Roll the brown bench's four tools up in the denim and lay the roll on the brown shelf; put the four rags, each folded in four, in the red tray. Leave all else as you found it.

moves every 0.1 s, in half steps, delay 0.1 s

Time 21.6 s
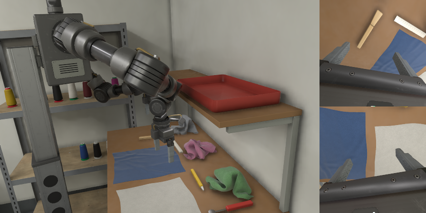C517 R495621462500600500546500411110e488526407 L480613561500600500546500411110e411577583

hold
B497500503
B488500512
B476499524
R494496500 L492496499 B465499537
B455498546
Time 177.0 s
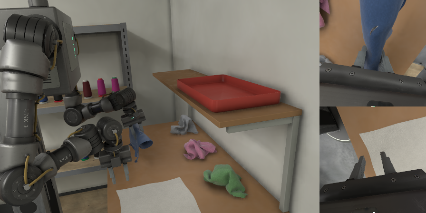C517 R453631436507600501597493521039e401585377 L466621511520598504404521479030e386591527

B494500500
B493500500
B492500500
B492500500
B491500500
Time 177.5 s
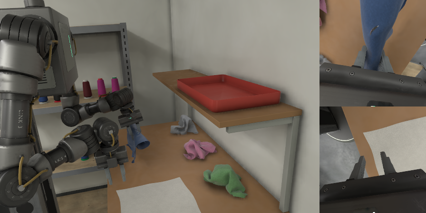C517 R449631436507600501597493521039e398585376 L462621510520598504404521479030e383591526

B490500500
B489500500
B489500500
B490500500
B491500500
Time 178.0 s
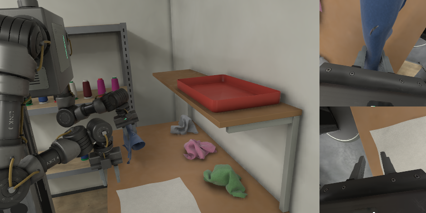C517 R444631434507600501597493521039e393585375 L457621509520598504404521479030e378591525

B491500500
B492500500
B494500500
B496500500
B497500500
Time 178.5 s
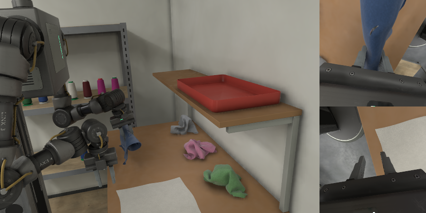C517 R440631433507600501597493521039e388585374 L453621508520598504404521479030e374591524

hold
B499500500
B498500500
B496500500
B494500500
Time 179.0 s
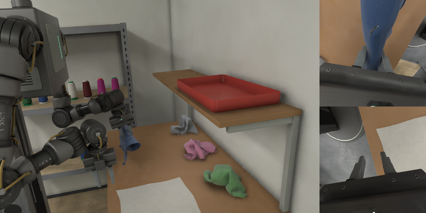C517 R439631433507600501597493521039e387585373 L452621508520598504404521479030e372591524

B492500500
B491500500
B491500500
B490500500
B489500500
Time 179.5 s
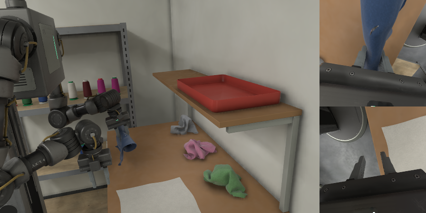C517 R435631432507600501597493521039e383585373 L448621507520598504404521479030e369591523

B490500500
B491500500
B491500500
B492500500
B494500500
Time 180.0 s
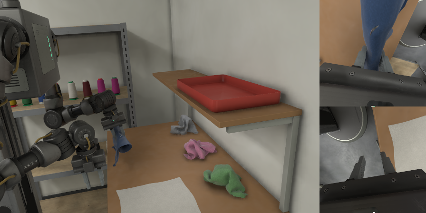C517 R430631431507600501597493521039e378585371 L443621505520598504404521479030e364591522

B496500500
hold
hold
hold
L500500500500500500504
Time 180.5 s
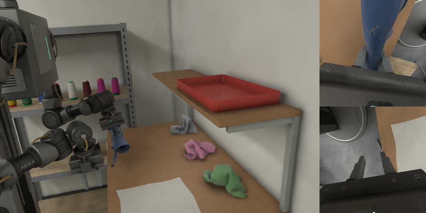C517 R429631431507600501597493521039e376585371 L441621505520598504404521479030e362591521

hold
hold
hold
L500498500
hold
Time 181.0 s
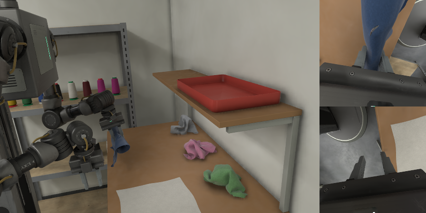C517 R429631431507600501597493521039e376585371 L441621505520598504404521479029e362591521

hold
hold
hold
hold
hold
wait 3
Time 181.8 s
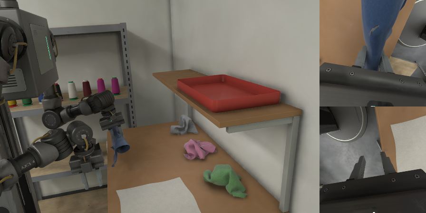C517 R429631431507600501597493521039e376585371 L441621505520598504404521479029e362591521

hold
hold
hold
hold
hold
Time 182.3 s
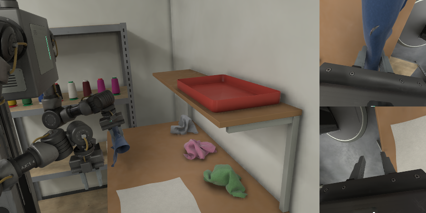C517 R429631431507600501597493521039e376585371 L441621505520598504404521479029e362591521

hold
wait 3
L513490513500500496500
L526480526503500492500
L541468539503500488500
L549460546505500484500
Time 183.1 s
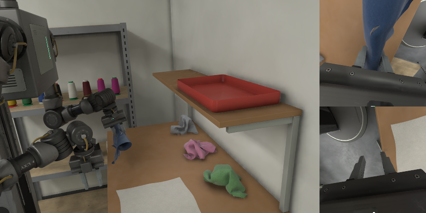C517 R429631431507600501597493521039e376585371 L445618508524597505405524480029e363591522

L554452550505502482500
L550450548505502482500
L549446544504500480500
L545446542506500480500
L543442543506502480500
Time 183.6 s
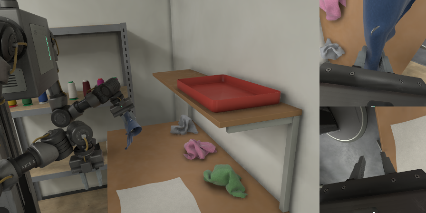C517 R429631431507600501597493521039e376585371 L458606521539592508410540481029e370591525

L541440541506502480500
L541434539506502480500
L539432539508500479500
L537428537508502479500
L535426537508502479500
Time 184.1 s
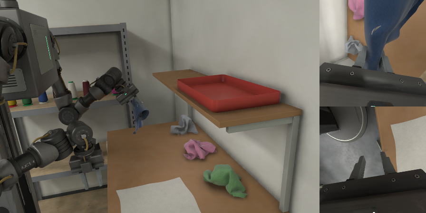C517 R429631431507600501597493521039e376585371 L469589531555583512419556485029e378590528

L532426533506502478500
L530426532506500478500e534490497
L526426528506500480500e537488491
L526422528505500482500e540488495
L522420526505502482500
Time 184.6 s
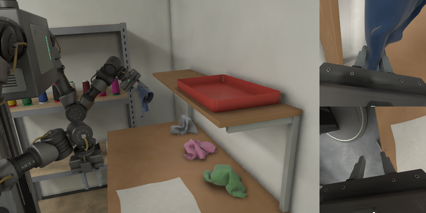C517 R429631431507600501597493521039e376585371 L477570539569571515430571490029e387587528

L520420524506500480500
L518418521505500482500
L518418521505500484500
L521418520505500486500
L525420520505500488500
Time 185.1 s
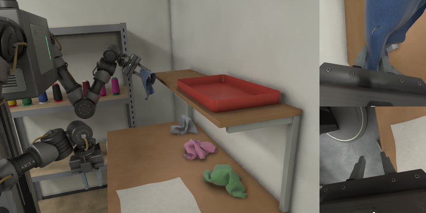C517 R429631431507600501597493521039e376585371 L482549545579559517441581493029e399583527

L529416520505502490500
L533418519503502492500
L535424517502500494500
L541436517502500496500
L549456520502500500500
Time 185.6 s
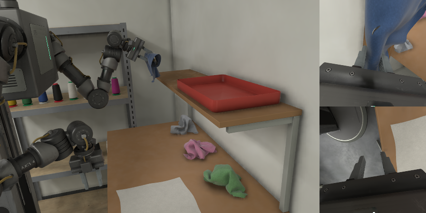C517 R429631431507600501597493521039e376585371 L491529550583553518447585496029e417572529

L557470520500500506500
L567482521497500512500
L575488522497500518500
L579494520496500522500
L577496520496500524500
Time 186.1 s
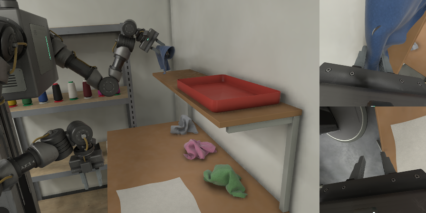C517 R429631431507600501597493521039e376585371 L508523556577561517439579495028e430559535

L577500518494500524500
L573504516494500522500
L571510515496500522500
L573512516496500522500
L573516516494500522500
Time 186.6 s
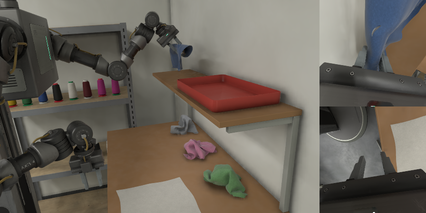C517 R429631431507600501597493521039e376585371 L526524560564576514425565492028e442541543

L571518513494500522500
L555518510497500518500
L537514509499500512500
L518506505500500506500
hold
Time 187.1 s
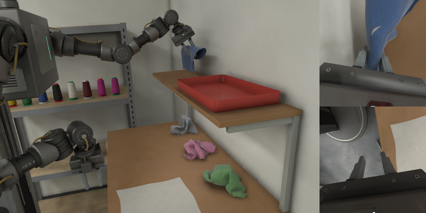C517 R429631431507600501597493521039e376585371 L542528564549586511414550490028e449520549

hold
hold
hold
hold
hold
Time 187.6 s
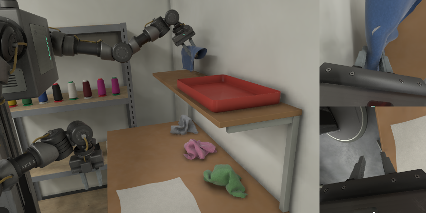C517 R429631431507600501597493521039e376585371 L543528564549587511414550490028e449519549

hold
hold
hold
hold
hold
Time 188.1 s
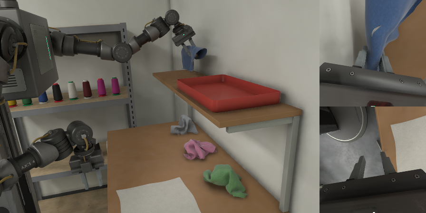C517 R429631431507600501597493521039e376585371 L543528564549587511414550490028e449519549

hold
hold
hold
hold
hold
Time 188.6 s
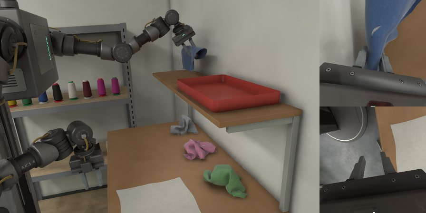C517 R429631431507600501597493521039e376585371 L543528564549587511414550490028e449519549

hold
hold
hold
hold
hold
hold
